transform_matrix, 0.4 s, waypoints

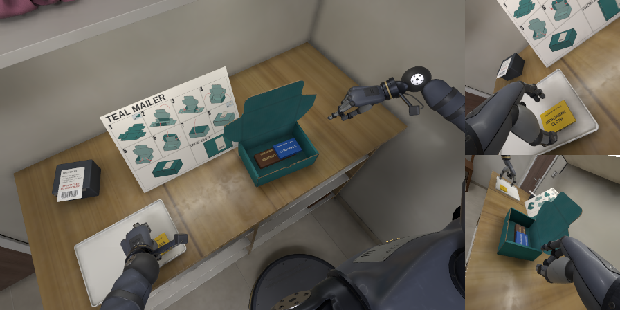R 518 -257 153, 11 25 -96, 39 88 27, 10, tips 18 48 123, 23 100 126, 5 47 123, -10 41 60, -22 40 54. L 391 470 72, 0 0 -100, -98 -20 0, 72, tips 15 -3 124, 24 -90 126, 6 -90 126, -10 -40 66, -21 -39 60. Base. Camera 145 311 870, 47 -19 -86, -39 -92 -1
right matrix: -0.916 0.387 0.109 0.518 0.402 0.881 0.250 -0.257 0.001 0.272 -0.962 0.153; gripper: 0.010; thumb: 0.018 0.048 0.123; index: 0.023 0.100 0.126; middle: 0.005 0.047 0.123; ring: -0.010 0.041 0.060; little: -0.022 0.040 0.054
left matrix: 0.198 -0.980 0.001 0.391 -0.980 -0.198 -0.003 0.470 0.003 -0.001 -1.000 0.072; gripper: 0.072; thumb: 0.015 -0.003 0.124; index: 0.024 -0.090 0.126; middle: 0.006 -0.090 0.126; ring: -0.010 -0.040 0.066; little: -0.021 -0.039 0.060
base: 0.000 0.000 0.000

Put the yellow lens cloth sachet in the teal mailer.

right matrix: -0.916 0.387 0.109 0.518 0.402 0.881 0.250 -0.258 0.001 0.272 -0.962 0.152; gripper: 0.014; thumb: 0.016 0.046 0.123; index: 0.024 0.101 0.126; middle: 0.006 0.049 0.124; ring: -0.011 0.041 0.060; little: -0.021 0.040 0.054
left matrix: 0.207 -0.978 0.004 0.393 -0.978 -0.207 0.001 0.475 0.000 -0.004 -1.000 0.019; gripper: 0.071; little: -0.021 -0.039 0.059
